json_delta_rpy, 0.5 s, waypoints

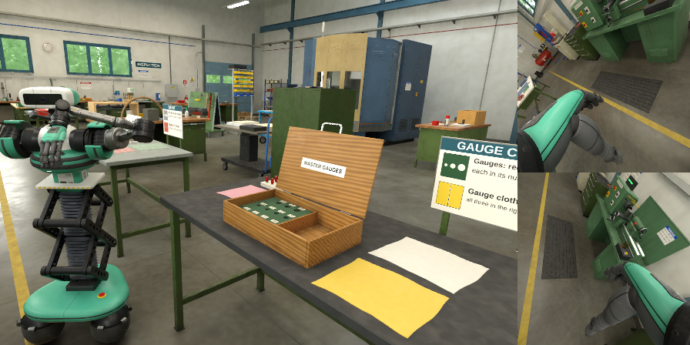R 470 -211 441, 0 0 -100, 100 0 0, 96, tips 15 -12 123, 21 106 124, 4 106 125, -13 107 122, -28 104 102. L 460 181 284, 1 0 -100, -100 -8 -1, 96, tips 15 12 123, 22 -106 124, 4 -106 125, -13 -107 122, -28 -104 102. Base. Camera 1731 904 573, -97 6 -25, 6 100 3

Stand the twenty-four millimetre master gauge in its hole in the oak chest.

{"right": {"position": {"x": -0.5, "y": 0.8, "z": 0.3}, "rotation": {"roll": 0.0, "pitch": -0.1, "yaw": 0.0}}, "left": {"position": {"x": -0.4, "y": 0.5, "z": 0.1}, "thumb": {"thumb_x": 0.1, "thumb_y": 0.0, "thumb_z": 0.0}, "index": {"index_x": 0.0, "index_y": 0.1, "index_z": 0.2}, "middle": {"middle_x": 0.0, "middle_y": 0.2, "middle_z": 0.0}}, "base": {"forward": 88.4, "left": 10.9, "turn_left": 13.8}}
